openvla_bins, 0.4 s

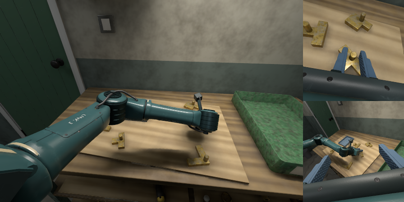R 450 -50 175, -61 -17 77, 77 -32 55, 110. L 204 76 629, 12 6 99, 99 9 -12, 27. Base. Head 23 35. Camera 468, 0 -82 -57

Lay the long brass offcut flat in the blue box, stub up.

128 128 128 128 128 128 255 128 128 129 128 128 128 0 128 128 128 128 128
